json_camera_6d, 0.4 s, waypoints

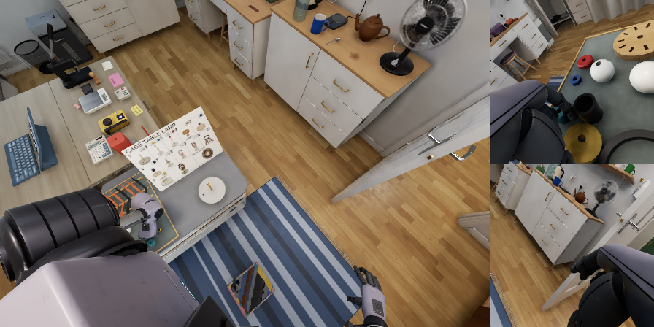R 428 473 723, 6 16 98, 39 -91 13, 96, tips 15 -12 123, 26 106 124, 5 106 125, -16 106 122, -40 102 103. L -465 327 917, -5 34 94, 13 -93 34, 39, tips 15 -9 124, 24 -84 126, 5 -44 74, -11 -40 66, -27 -38 59. Base. Head 44 67. Camera 1008, 0 -39 -92
{"right": {"position": [0.428, 0.473, 0.723], "rotation": [-0.920, -0.374, 0.117, 0.388, -0.913, 0.130], "gripper": 0.096, "thumb": [0.015, -0.012, 0.123], "index": [0.026, 0.106, 0.124], "middle": [0.005, 0.106, 0.125], "ring": [-0.016, 0.106, 0.122], "little": [-0.040, 0.102, 0.103]}, "left": {"position": [-0.465, 0.327, 0.917], "rotation": [-0.990, -0.144, -0.004, 0.134, -0.930, 0.343], "gripper": 0.039, "thumb": [0.015, -0.009, 0.124], "index": [0.024, -0.084, 0.126], "middle": [0.005, -0.044, 0.074], "ring": [-0.011, -0.040, 0.066], "little": [-0.027, -0.038, 0.059]}, "base": [0.000, 0.000, 0.000], "head": [0.768, 1.172]}

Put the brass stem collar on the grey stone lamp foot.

{"right": {"position": [0.428, 0.473, 0.723], "rotation": [-0.920, -0.374, 0.116, 0.388, -0.913, 0.130], "gripper": 0.096, "thumb": [0.015, -0.012, 0.123], "index": [0.026, 0.105, 0.124], "middle": [0.005, 0.106, 0.125], "ring": [-0.016, 0.106, 0.122], "little": [-0.040, 0.102, 0.103]}, "left": {"position": [-0.464, 0.330, 0.925], "rotation": [-0.990, -0.144, -0.005, 0.134, -0.930, 0.342], "gripper": 0.020, "thumb": [0.015, -0.016, 0.124], "index": [0.023, -0.075, 0.126], "middle": [0.005, -0.044, 0.074], "ring": [-0.011, -0.040, 0.066], "little": [-0.027, -0.038, 0.059]}, "base": [0.000, 0.000, 0.000], "head": [0.768, 1.172]}
